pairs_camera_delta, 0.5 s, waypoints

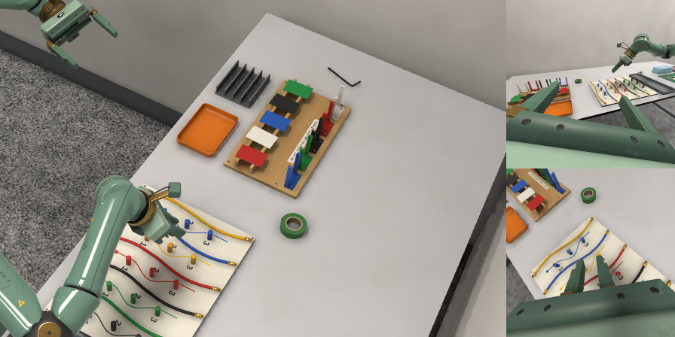R -163 123 1772, 45 32 83, 49 69 -53, 22. L -369 -279 1943, 72 62 -31, -70 65 -31, 110. Camera 1583, 11 -64 -76

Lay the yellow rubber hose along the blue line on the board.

R: position x=+24 y=-44 z=+76 rotation rx=-1.7 ry=+22.5 rz=+21.2 | L: position x=-1 y=+0 z=-1 rotation rx=+0.0 ry=+0.1 rz=+0.0
